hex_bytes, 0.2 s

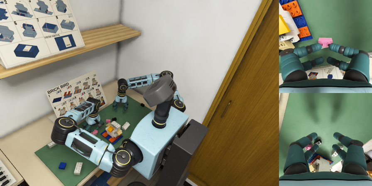R -17 938 1040, 0 100 0, 100 0 -2, 39, tips 18 -28 131, 19 28 131, -19 27 131, -19 -28 131. L -174 940 816, 0 100 0, -79 0 -61, 14, tips 19 15 109, 19 -16 109, -19 -11 107, -19 11 107. Base. Camera 1027, 8 59 80, 99 -14 0

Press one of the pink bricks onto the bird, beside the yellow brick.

805804801800800800A6C8008008008008008008008008008008008008326247597F28066BAFFF800800800800800800800800800800800800800800800
